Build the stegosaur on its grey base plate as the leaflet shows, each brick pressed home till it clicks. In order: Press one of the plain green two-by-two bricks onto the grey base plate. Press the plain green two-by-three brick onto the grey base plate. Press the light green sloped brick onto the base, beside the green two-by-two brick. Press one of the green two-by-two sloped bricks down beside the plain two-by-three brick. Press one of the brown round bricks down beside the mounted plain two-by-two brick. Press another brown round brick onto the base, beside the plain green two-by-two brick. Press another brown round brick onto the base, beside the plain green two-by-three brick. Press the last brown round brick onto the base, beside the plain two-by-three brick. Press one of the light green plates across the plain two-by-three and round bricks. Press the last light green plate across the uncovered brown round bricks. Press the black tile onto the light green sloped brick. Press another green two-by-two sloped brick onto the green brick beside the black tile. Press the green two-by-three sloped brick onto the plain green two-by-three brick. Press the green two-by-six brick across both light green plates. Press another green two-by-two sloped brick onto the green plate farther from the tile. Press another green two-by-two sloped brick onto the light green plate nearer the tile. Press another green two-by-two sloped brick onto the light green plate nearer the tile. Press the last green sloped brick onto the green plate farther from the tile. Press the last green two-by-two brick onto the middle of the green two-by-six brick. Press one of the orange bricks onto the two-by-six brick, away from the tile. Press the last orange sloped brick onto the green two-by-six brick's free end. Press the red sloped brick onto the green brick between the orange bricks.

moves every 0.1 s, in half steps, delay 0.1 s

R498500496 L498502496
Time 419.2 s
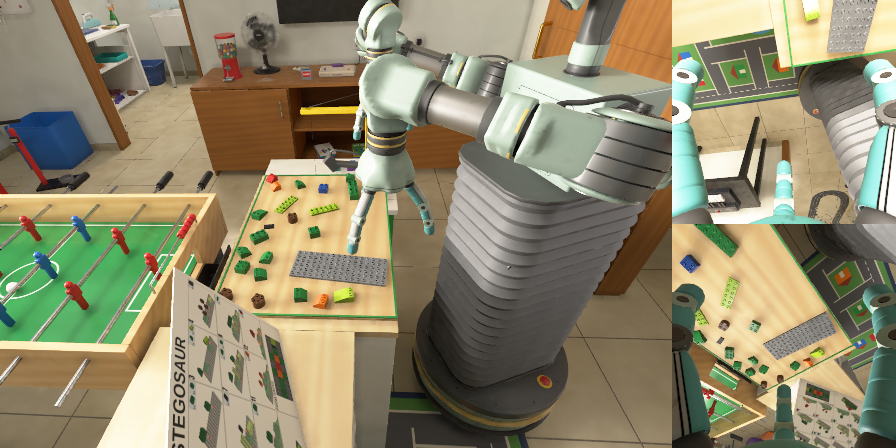C539 R519593471500600500530500404142t500418647i571541647m429541647e523559533 L513600375500600500470500595142t500582647i571459647m429459647e571550335

hold
hold
hold
L499502499
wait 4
Rt500501500i499499500m498501499
Ri496497501m486508492
Rt500520506i482490506m484509490
Rt500523506i482490505m484509489
Rt500519504i482490503m486508488
Rt500511501i486492501m488507489
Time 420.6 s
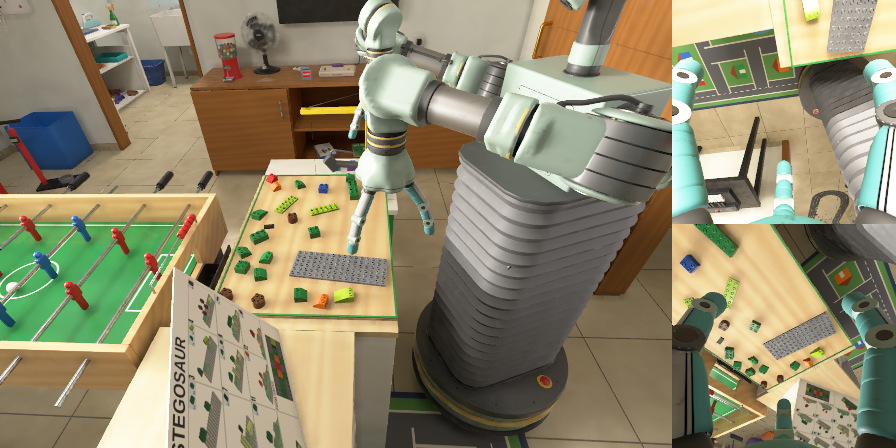C539 R519593471500600500530500404133t500440652i552530652m410552634e523559533 L513600375500600500470500595142t500582647i571459647m429459647e571550335

Rt500507500i489493500
Rt500507500i490494499
Rt500507499i492496498
Rt500506499i494497498
Rt500506499i494497498
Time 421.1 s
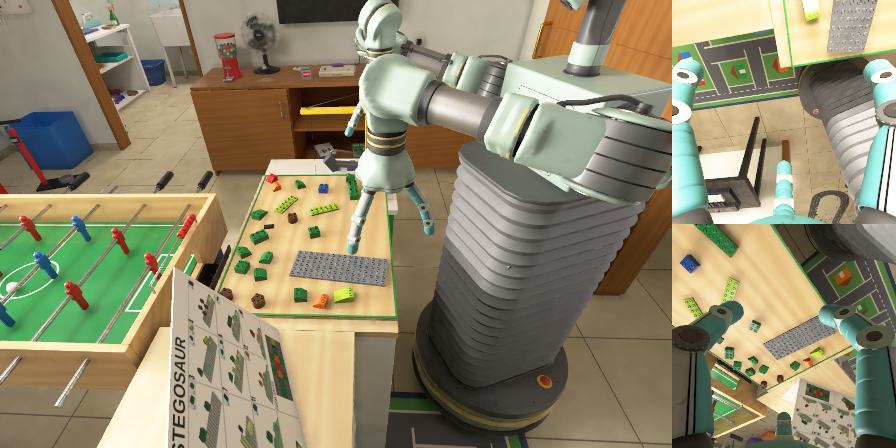C539 R519593471500600500530500404119t500452652i537521650m402556627e523559533 L513600375500600500470500595142t500582647i571459647m429459647e571550335

Rt500506498i494497497
Rt500506498i495497497
Rt500506498i496498498
Rt500506497
Rt500506497
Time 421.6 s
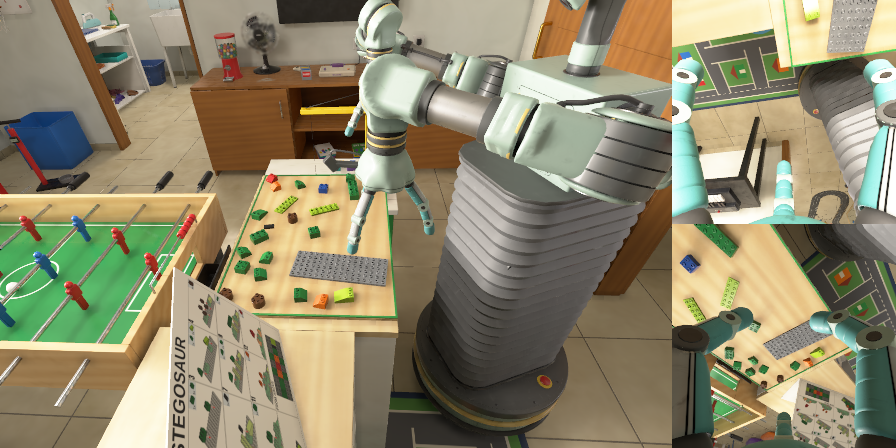C539 R519593471500600500530500404108t500461649i530518647m402556627e523559533 L513600375500600500470500595142t500582647i571459647m429459647e571550335

Rt500504498
R497502494
hold
hold
hold
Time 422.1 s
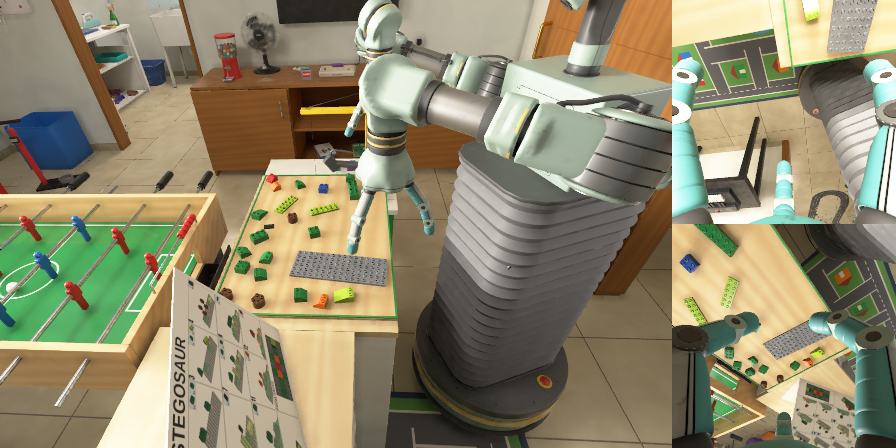C539 R519594470500600500530500404105t500466647i530517647m402556627e522559533 L513600375500600500470500595142t500582647i571459647m429459647e571550335

hold
B501500503
B502500512
B504500526
B507501540
B509501552
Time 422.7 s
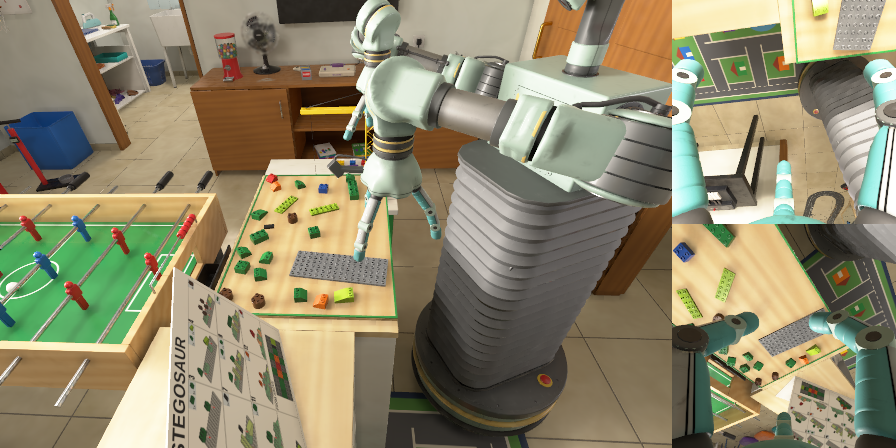C539 R517594465500600500534500406105t500466647i530517647m402556627e519559529 L516600370500600500465500594142t500582647i571459647m429459647e574550333

B511501562
B512501569
B513502574
B513502577
B513502577
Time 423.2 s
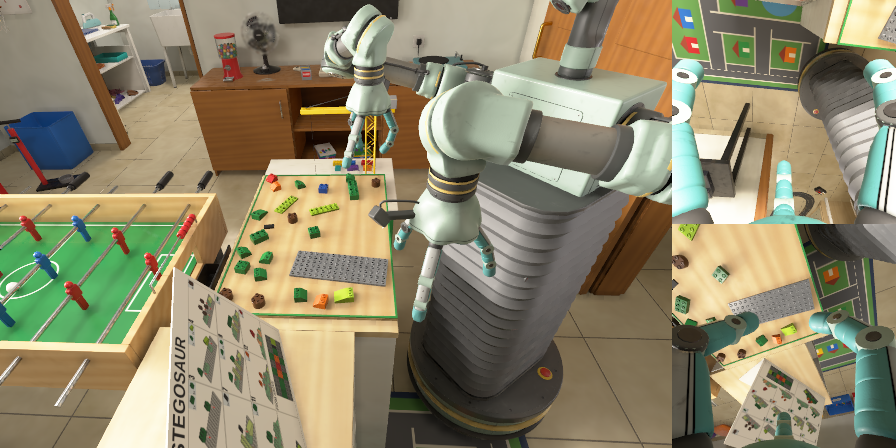C539 R510594430500600500558500419105t500466647i530517647m402556627e494559490 L535600338500600500442500581142t500582647i571459647m429459647e603550319

B512502574
B511501567
B510501559
B508501548
B506501536
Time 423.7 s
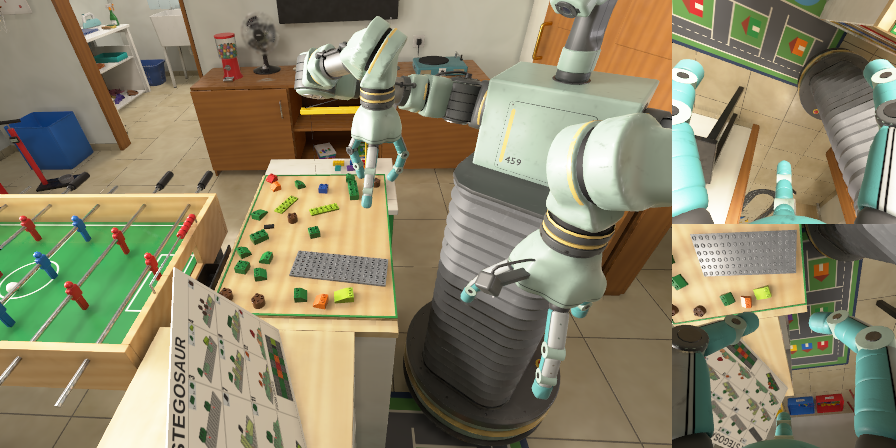C539 R512594402500600500575500433105t500466647i530517647m402556627e484559461 L556600318500600500425500566142t500582647i571459647m429459647e625550314

B505501524
hold
hold
hold
hold
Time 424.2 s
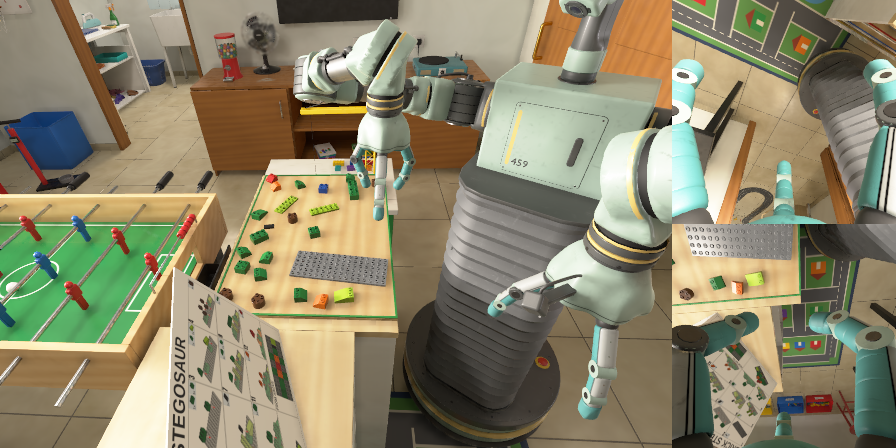C539 R513594396500600500578500438105t500466647i530517647m402556627e481560450 L562600314500600500422500562142t500582647i571459647m429459647e630550314

hold
R500504497 L501502496
R490516510500498500500
R477530525500494500500
R463548545500490500500
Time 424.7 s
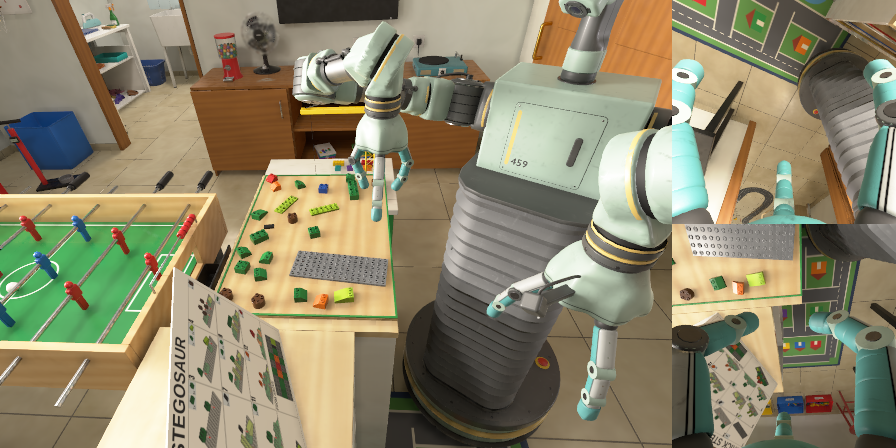C539 R513595397500600500579500438105t500466647i530517647m402556627e481560451 L562600313500600500422500562142t500582647i571459647m429459647e630550314

R454564561500488500500
R447576574500486500500
R444582579501484499500
R442584582503482500500
R442584582501482501500
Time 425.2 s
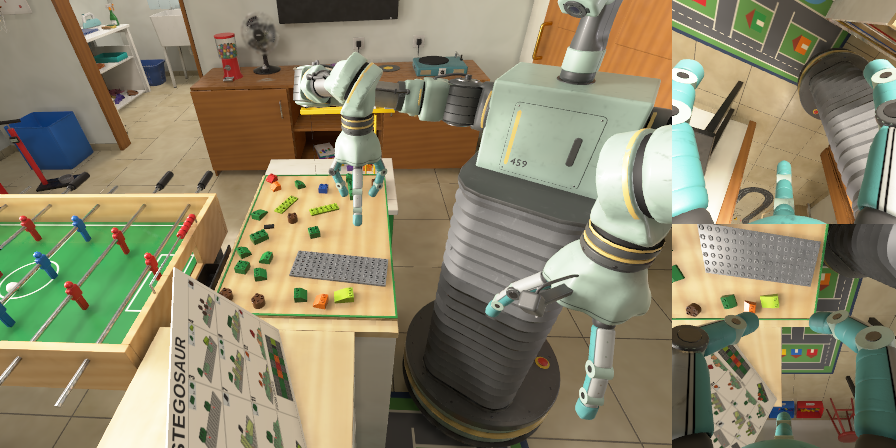C539 R501611413501600500585499447105t500466647i530517647m402556627e479571474 L562600314500600500422500562142t500582647i571459647m429459647e630550314

R442584582501482501500 L500504494
R440584581500482500500
R440584584500482500500
R439584582500484500500
R440584584501484501500
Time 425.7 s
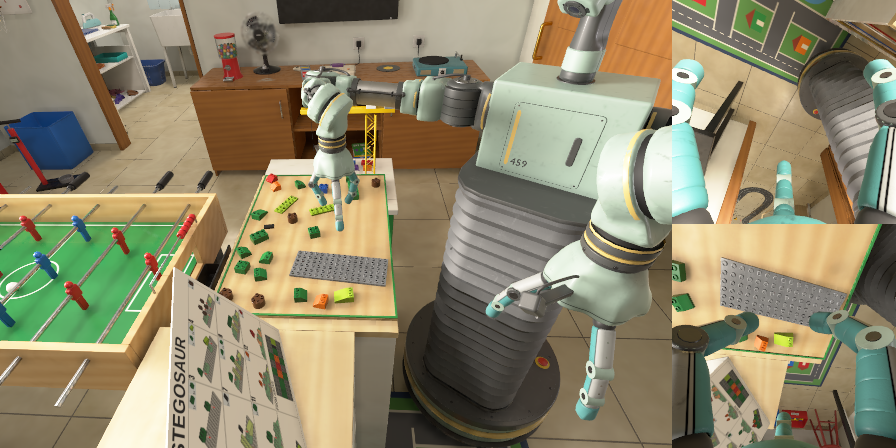C539 R488629432501600500591499459105t500466647i529517647m402556627e484579498 L562600314500600500422500562142t500582647i571459647m429459647e630550314

R439584582501484501500
R440586581501482501500
R444586577501484501500
R454582566500486500500
R463576551499488501500
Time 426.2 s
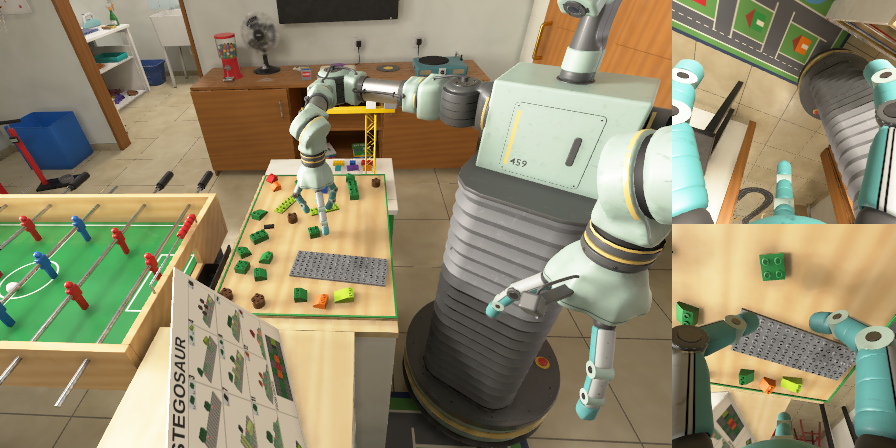C539 R476647449501600500596499470105t500466647i529517647m402556627e492582513 L562600314500600500422500562142t500582647i571459647m429459647e630550314

R475562532499490501500
R488546516500492503500
R496528504501496501500
hold
hold
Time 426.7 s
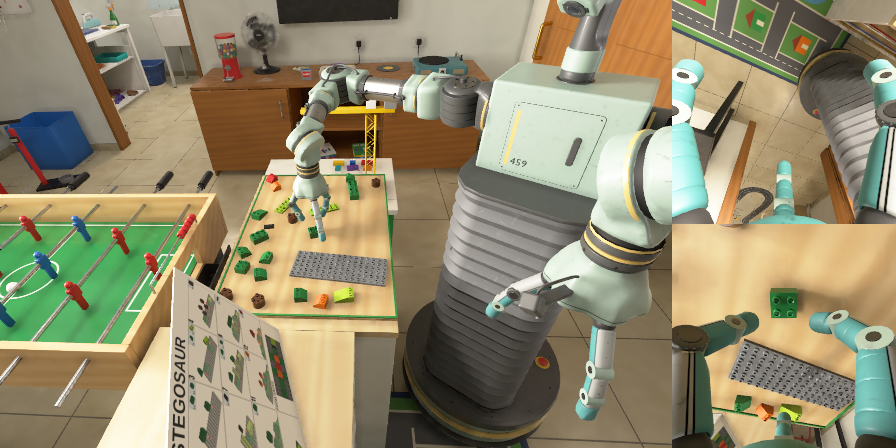C539 R473656454500600500597500476105t500466647i529517647m402556627e493582516 L562600314500600500422500562142t500582647i571459647m429459647e630550314

hold
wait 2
R498514496
R498528496
R498542496
R500546497
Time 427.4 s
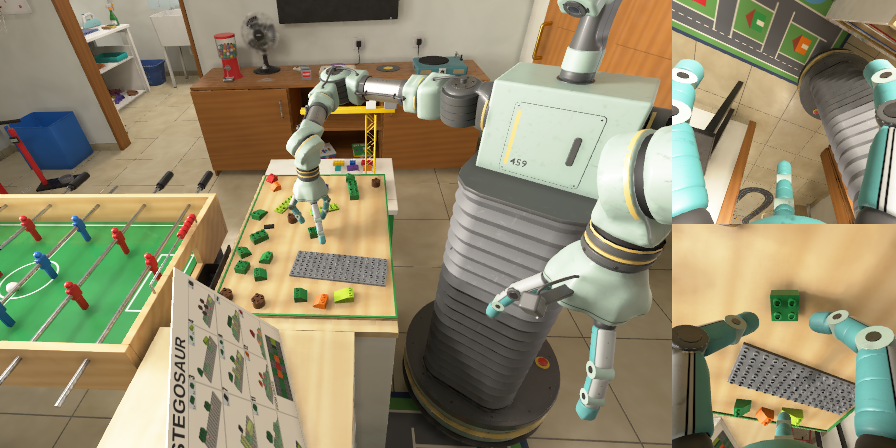C539 R473659453500600500597500475105t500466647i529517647m402556627e493583515 L562600314500600500422500562142t500582647i571459647m429459647e630550314

R500546497
R501544499
R501538499
R500530497
hold
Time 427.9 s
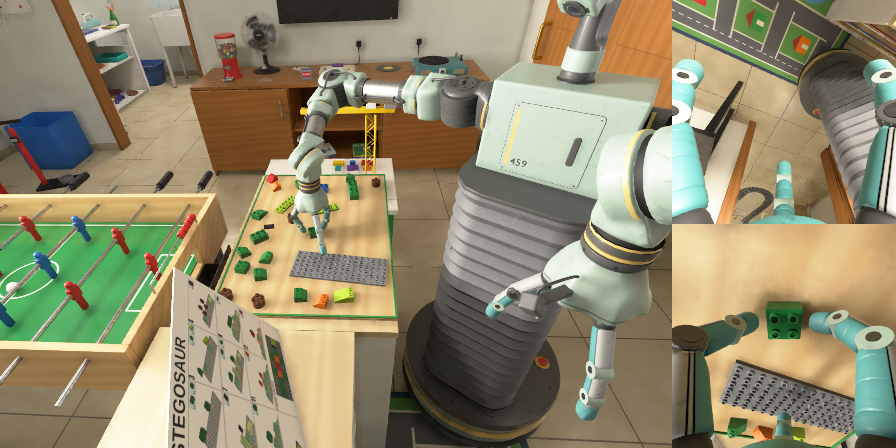C539 R473667453500600500597500475105t500466647i529517647m402556627e492584513 L562600314500600500422500562142t500582647i571459647m429459647e630550314

R500510497
hold
hold
hold
Rt500510500i492495500
hold
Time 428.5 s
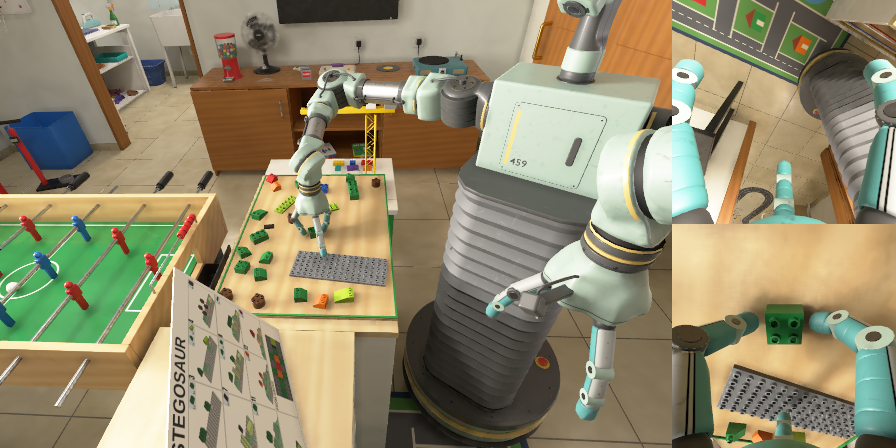C539 R473669453500600500597500475102t500468647i528516647m402556627e491585513 L562600314500600500422500562142t500582647i571459647m429459647e630550314

Rt500507500
hold
Rt500503499i497497499
Rt500505497i495496498
Rt500507497i494495498
Rt500506497i493494497
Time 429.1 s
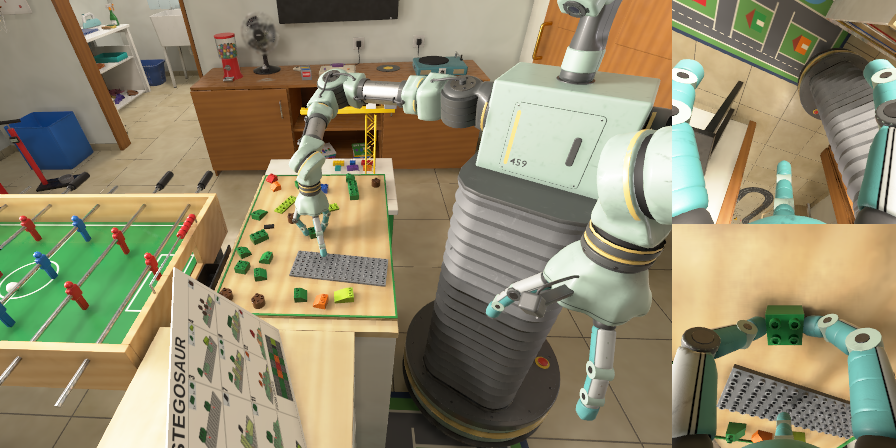C539 R473669453500600500597500475093t500476646i522514647m402556627e491585513 L562600314500600500422500562142t500582647i571459647m429459647e630550314

Ri493492497
Rt500505499i493491496
hold
hold
R499492499
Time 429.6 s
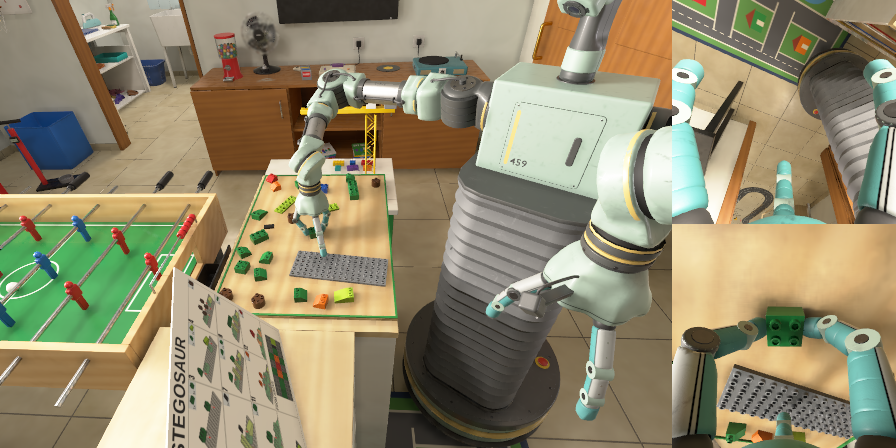C539 R473669453500600500597500475092t500476646i521513646m402556627e491585513 L562600314500600500422500562142t500582647i571459647m429459647e630550314

R499480499
R500464497
R500456497
R500460497
R500470497
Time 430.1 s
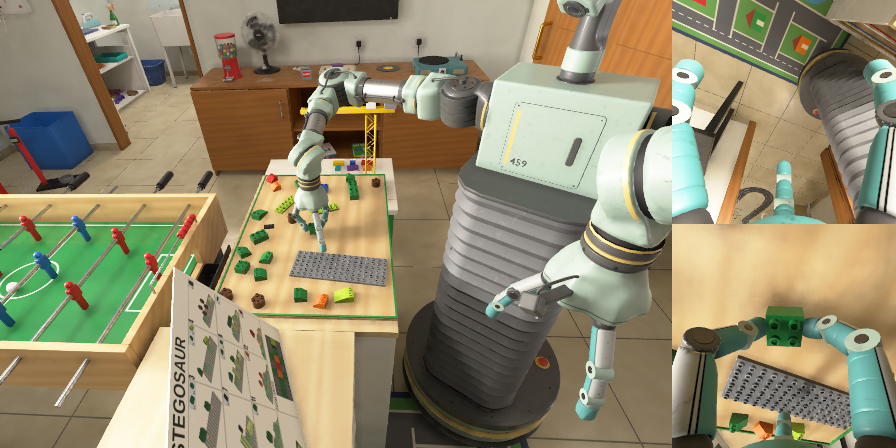C539 R473663453500600500597500475092t500476646i521513646m402556627e492583515 L562600314500600500422500562142t500582647i571459647m429459647e630550314

R500482497
hold
hold
hold
R499500480500506500500
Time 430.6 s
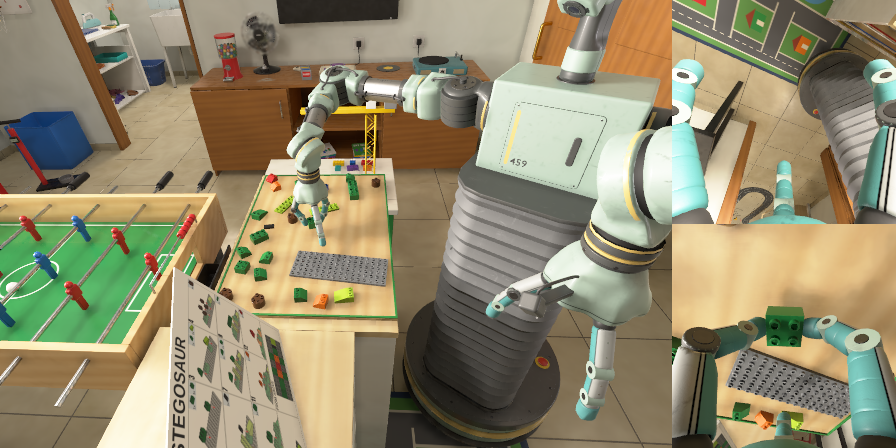C539 R473659453500600500597500475092t500476646i521513646m402556627e493583515 L562600314500600500422500562142t500582647i571459647m429459647e630550314

R502500460500512500500
R502498433500522500500
R503498415500528500500
R503496398500534500500e464508433
R504498391500536500500
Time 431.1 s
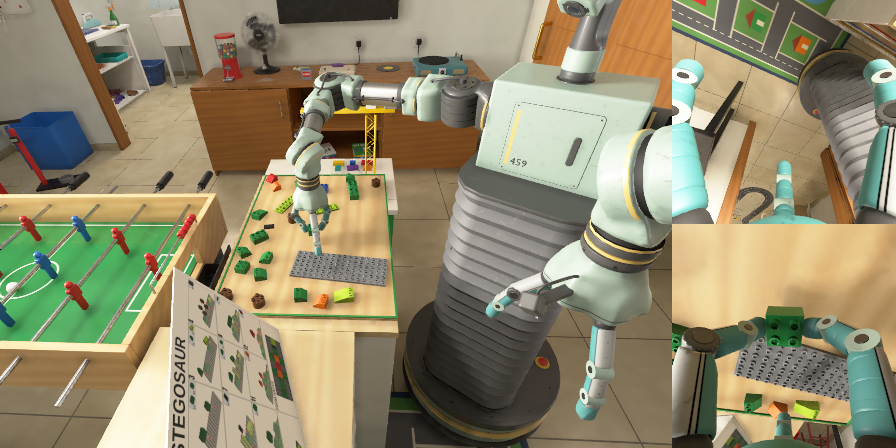C539 R473659443500600500593500463092t500476646i521513646m402556627e489585508 L562600314500600500422500562142t500582647i571459647m429459647e630550314

R505498392500536500500
R506504404500534500500
R505516422500530500500
R503528445500524500500
R502534469
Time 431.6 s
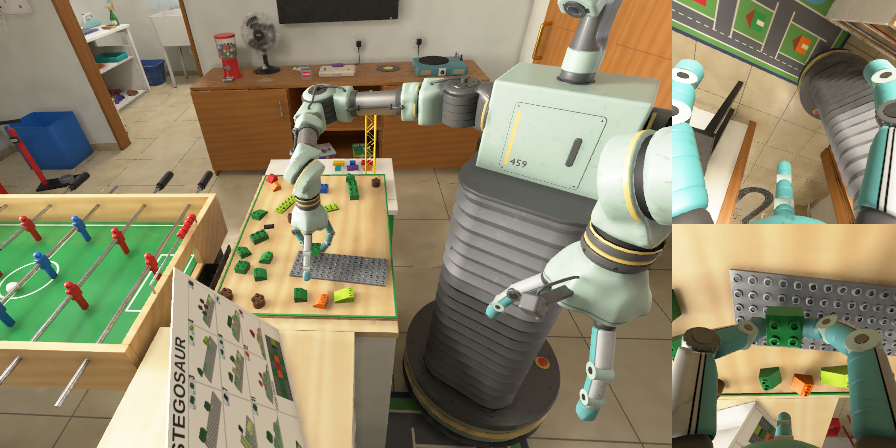C539 R474659423500600500581500441092t500476646i521513646m402556627e481588490 L562600314500600500422500562142t500582647i571459647m429459647e630550314

R501532484
R500522494500502500500
hold
hold
hold
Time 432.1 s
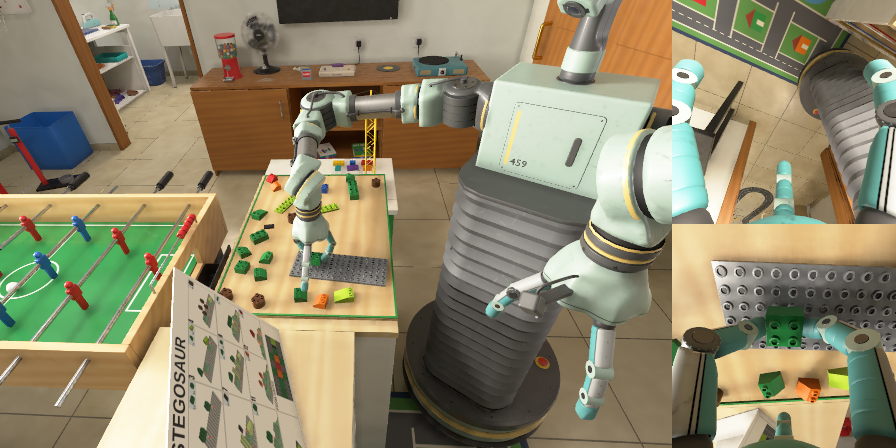C539 R475664420500600500578500437092t500476646i521513646m402556627e480590485 L562600314500600500422500562142t500582647i571459647m429459647e630550314

hold
hold
R500504497
R497504497
hold
hold
R500502497
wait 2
R501504499501500501500
R503504500
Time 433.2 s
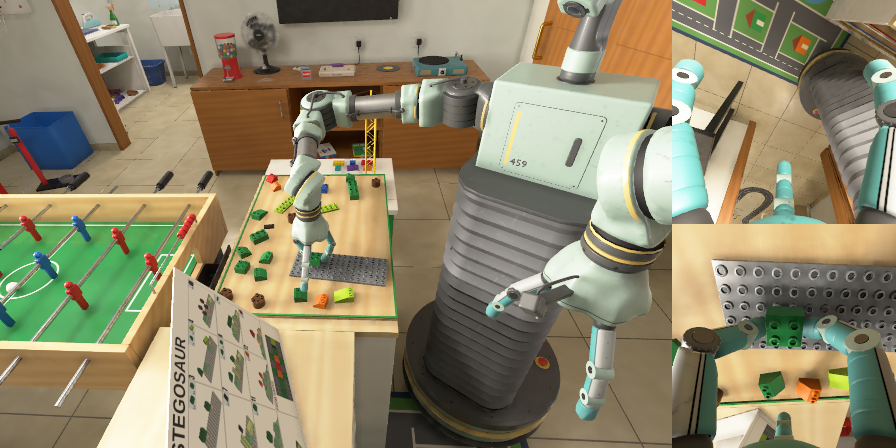C539 R474664420500600500578500437092t500476646i521513646m402556627e480591485 L562600314500600500422500562142t500582647i571459647m429459647e630550314

R503508500501502501500
R501512499501502501500
R499514499
R500512497
R500510497
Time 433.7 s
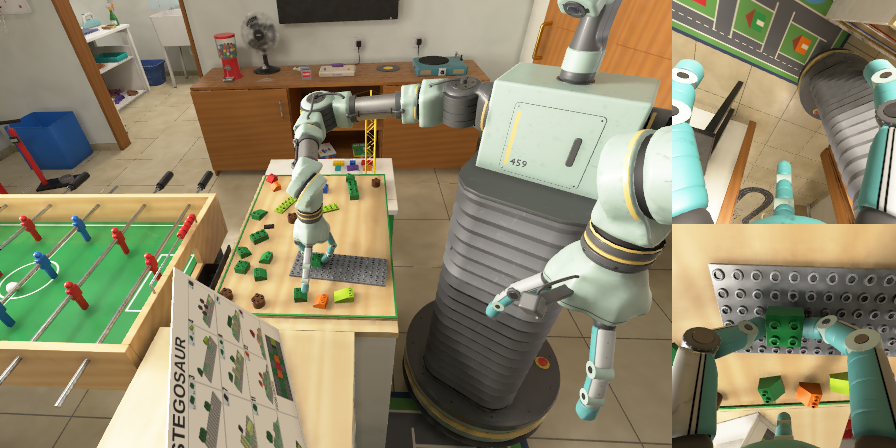C539 R475666420499600501577501437092t500476646i521513646m402556627e480591485 L562600314500600500422500562142t500582647i571459647m429459647e630550314

R500510497
R500510497
R500510497
hold
hold
hold
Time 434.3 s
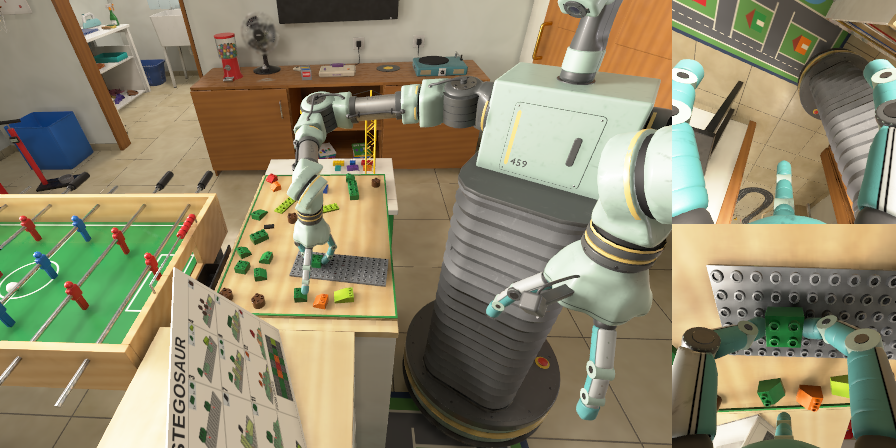C539 R475667420499600501577501437092t500476646i520513646m402556627e480592485 L562600314500600500422500562142t500582647i571459647m429459647e630550314

Rt500486500i509505500
Rt500486499i508505499
Rt500487498i508505498
Rt500495500i511506500
Rt500502501i507504501
Rt500505502i501500502
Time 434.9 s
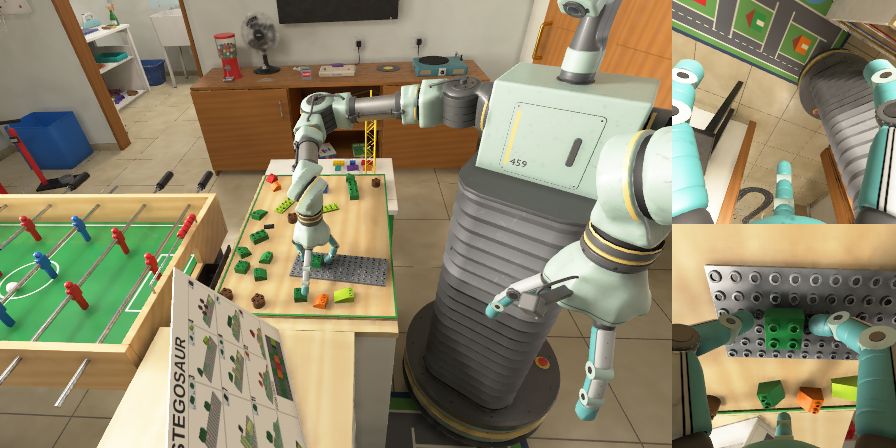C539 R475668420499600501577501437108t500461645i530518645m402556627e480592485 L562600314500600500422500562142t500582647i571459647m429459647e630550314

Rt500507500i497497501
Rt500505500i496497501
Rt500501500
Rt500502499i498498500
Rt500504498i496497500
Rt500506496i495497500
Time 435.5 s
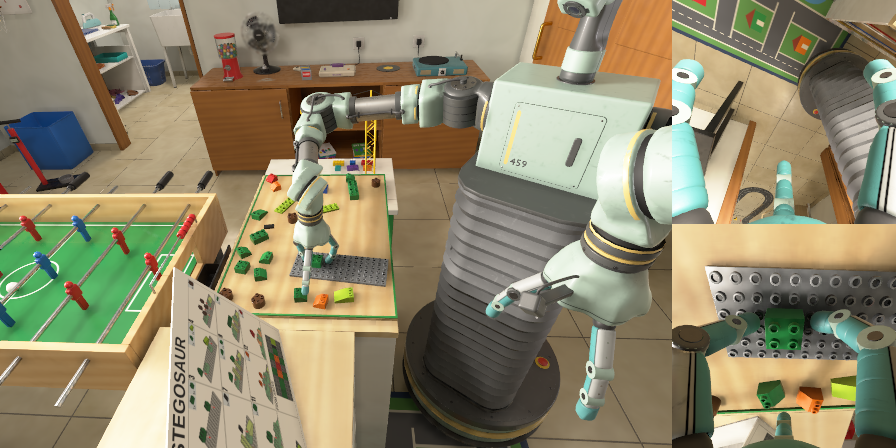C539 R475668420499600501577501437105t500467646i531518647m402556627e480592485 L562600314500600500422500562142t500582647i571459647m429459647e630550314

Ri494496499
Rt500498501
Rt500495503i497498498
R500500497t500493504i499499498
R500488497i502501498
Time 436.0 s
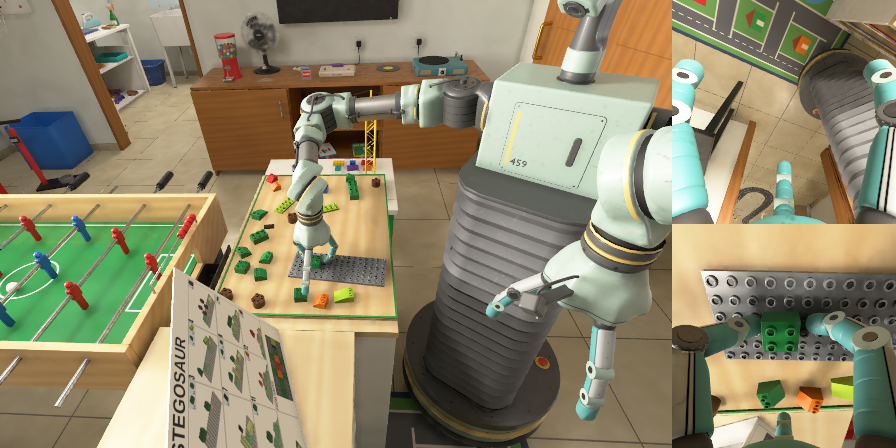C539 R475668420499600501577501437101t500469645i527515646m402556627e480592485 L562600314500600500422500562142t500582647i571459647m429459647e630550314

R499476499t500498501i504502500
R499466499
R500466503499500499500i502501502
R502476507t500501499
R502486510i500500501
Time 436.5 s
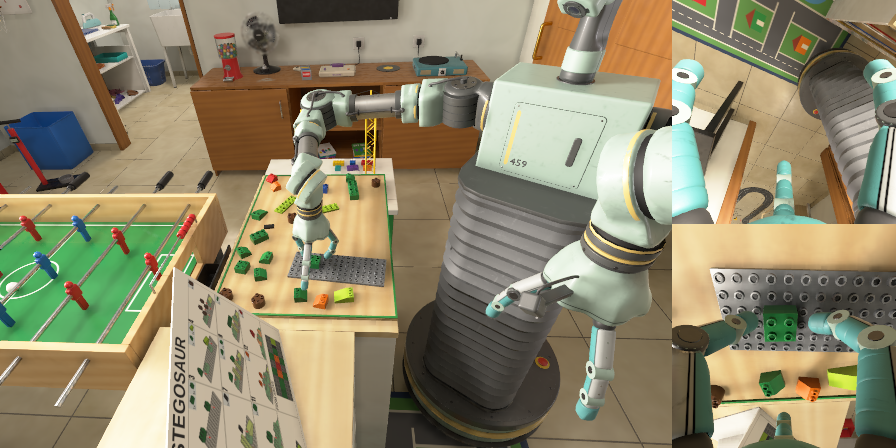C539 R475662421499600501578501437105t500465647i530517646m402556627e481590486 L562600314500600500422500562142t500582647i571459647m429459647e630550314

R502496507
hold
hold
hold
Rt500513500i490494500
Rt500507504i493496502
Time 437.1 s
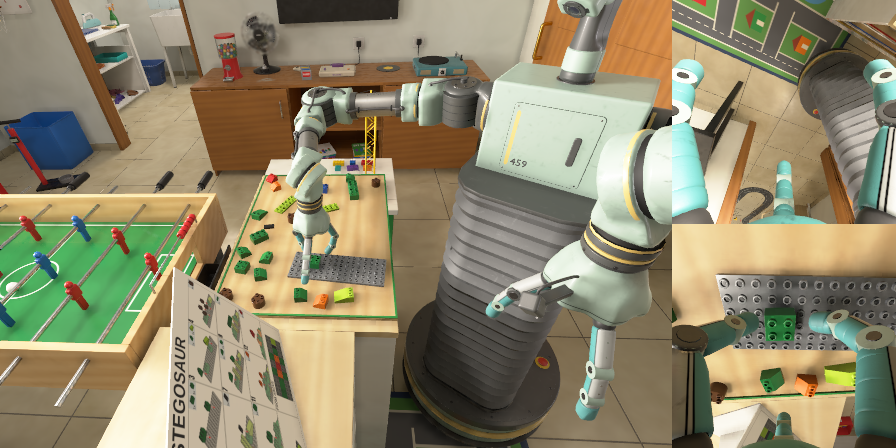C539 R475660422500600500578500437104t500467646i529517647m402556627e481589488 L562600314500600500422500562142t500582647i571459647m429459647e630550314

Rt500508504i493496502
Rt500512501i493496502
Rt500517497i492496500
Rt500514497i490495499
Rt500507498i489494498
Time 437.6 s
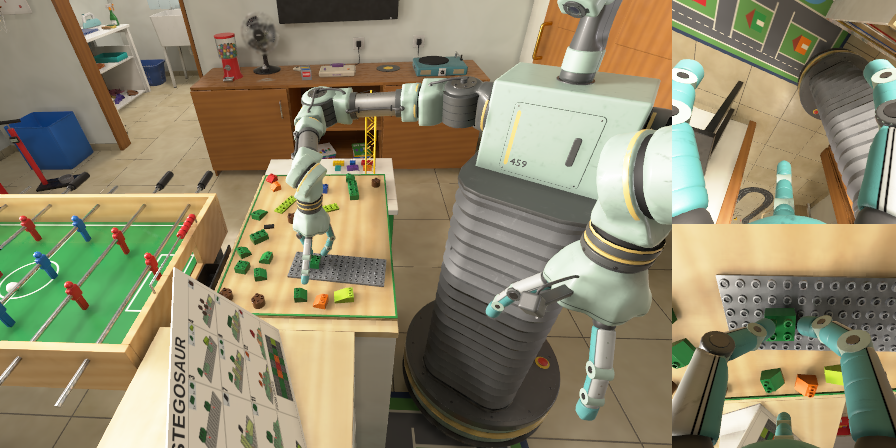C539 R475660422500600500578500437083t500485649i518511649m402556627e481589488 L562600314500600500422500562142t500582647i571459647m429459647e630550314

Ri491495498
hold
hold
R494508495
R490514493
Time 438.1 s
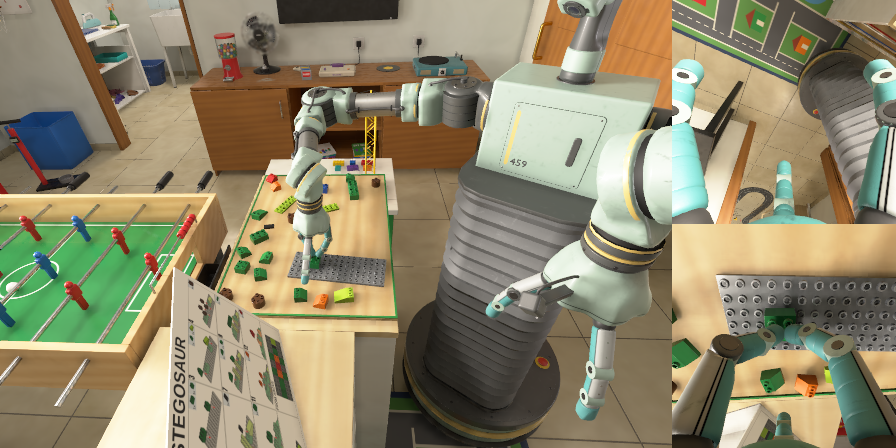C539 R475660422500600500578500437070t500492647i507505647m402556627e481589488 L562600314500600500422500562142t500582647i571459647m429459647e630550314

R490520493
R496526496
R499532499
R501538501i500499500
R499534501501500499500i501500501
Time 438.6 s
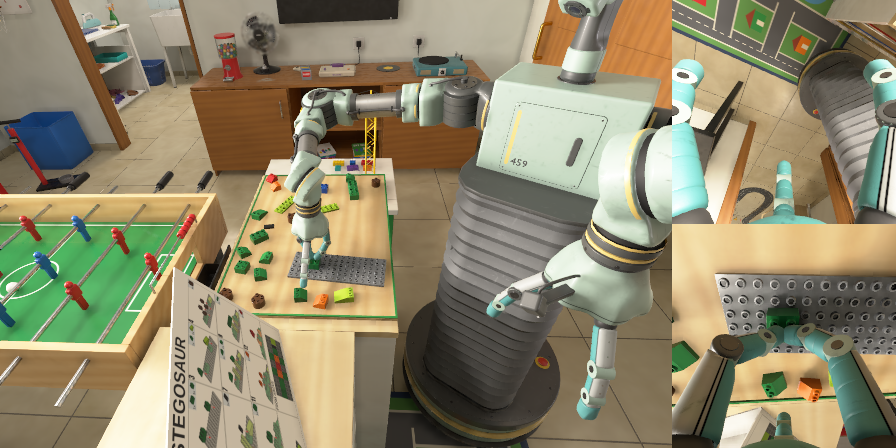C539 R474663422500600500578500437068t500493646i506503645m402556627e481590487 L562600314500600500422500562142t500582647i571459647m429459647e630550314

Ri502502503
R496532502
Ri500503503
R496526502i499503503
R496520499500500500500i498503503
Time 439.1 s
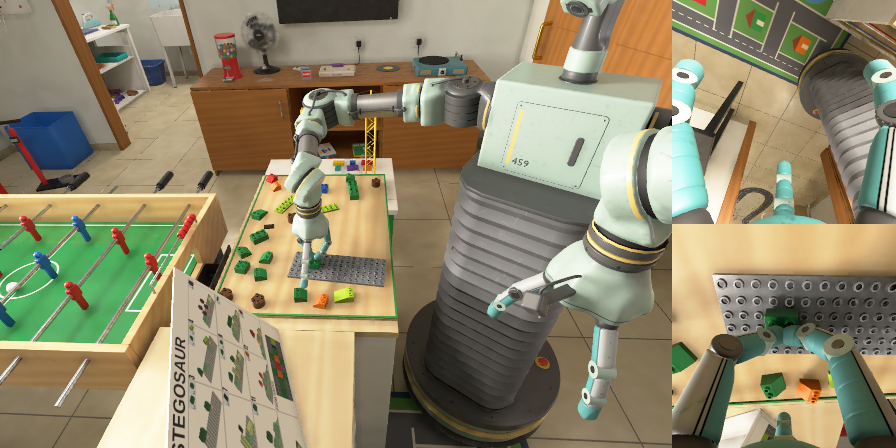C539 R475663422500600500578500437068t500493646i506503644m402556627e481591487 L562600314500600500422500562142t500582647i571459647m429459647e629551314

R494510497i497504503
R494500497
R496490496i499506503
R498482496i500506502
R501484496i501504500
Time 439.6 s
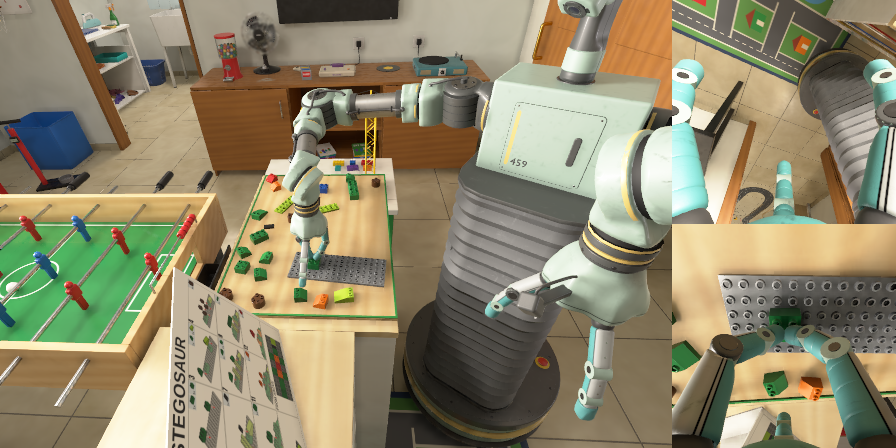C539 R474662422501600500578500437071t500492647i505508649m402556627e481590487 L561600314500600500422500562142t500582647i571459647m429459647e630551314

Ri502499499
Ri501496499
Ri501496499
hold
hold
Rt500491498i508504500
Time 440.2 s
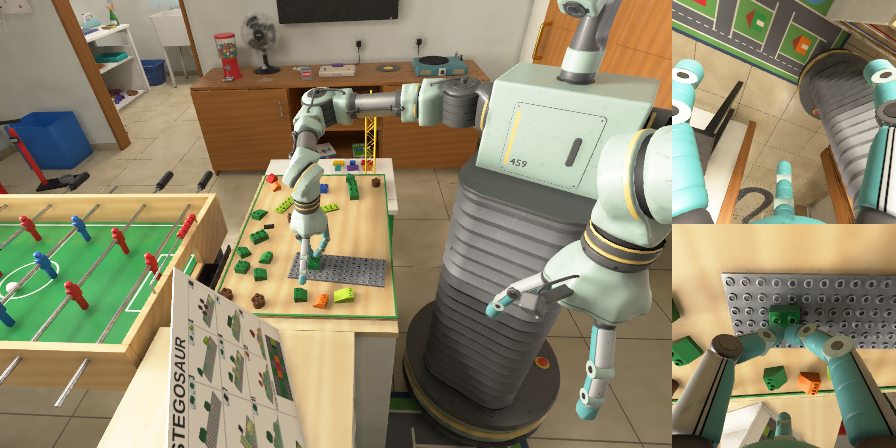C539 R474660422500600500578500437070t500492647i507505647m402556627e481589488 L562600314500600500422500562142t500582647i571459647m429459647e630550314

hold
Rt500489499i508504500
Rt500485501i507504499
Rt500484502i508504499
Ri509505500
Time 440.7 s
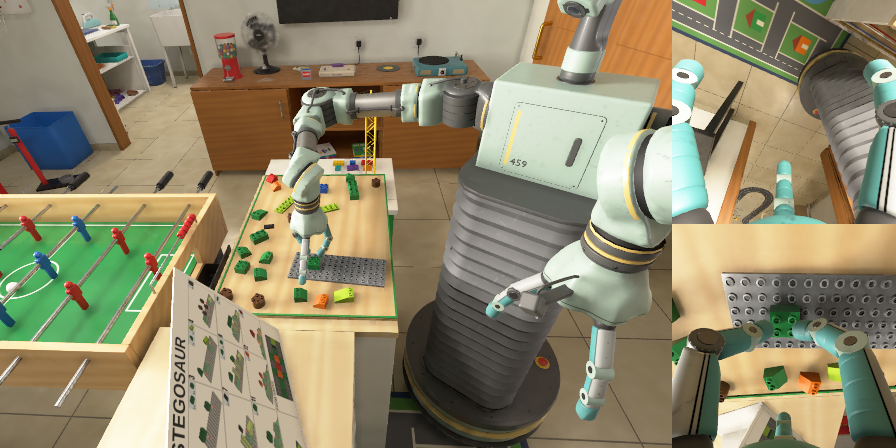C539 R474660422500600500578500437089t500474646i517510646m402556627e481589488 L562600314500600500422500562142t500582647i571459647m429459647e630550314

Ri510506500
Rt500498500i508505501
hold
hold
R480502509500508500500
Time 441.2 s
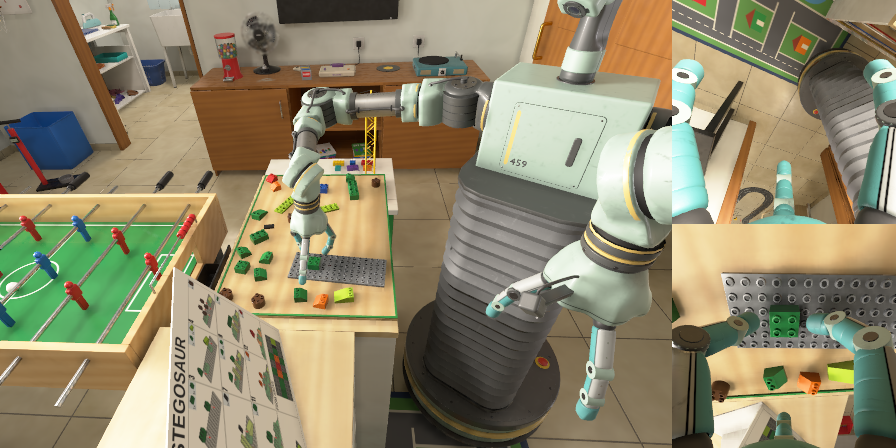C539 R474660422500600500578500437103t500466647i528517647m402556627e481589488 L562600314500600500422500562142t500582647i571459647m429459647e630550314

R460502522500520500500
R429502543500534500500
R407504558500546500500e514486549
R385504573500556500500e513482545
R374504579501564501500e511490535
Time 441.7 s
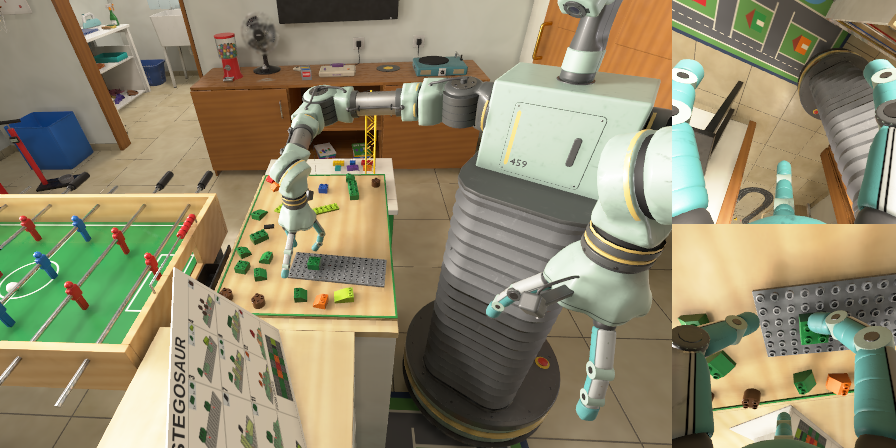C539 R462660429501600500563499422104t500466647i529517647m402556627e482588493 L562600314500600500422500562142t500582647i571459647m429459647e630550314

R369504580501566501500e509492528
R375504577501562501500e506498517
R390504570501554501500
R408504556501546501500
R432502540501534501500
